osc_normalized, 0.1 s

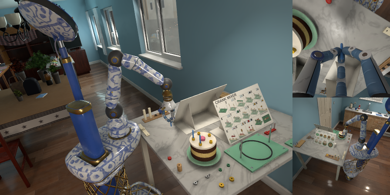R 257 -289 206, 1 0 -100, 57 82 1, 3, tips 0 -9 146, 10 6 146, -7 4 146. Base. Camera -636 -881 876, 69 59 -41, 59 -79 -16

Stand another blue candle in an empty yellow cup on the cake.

[0.000, 0.000, 0.000, 0.000, 0.000, 0.000, 1.00, 0.000, 0.000, 0.000, 0.000, 0.000, 0.000, 0.000, 0.000, 0.000, 0.003, -0.042, 0.026]
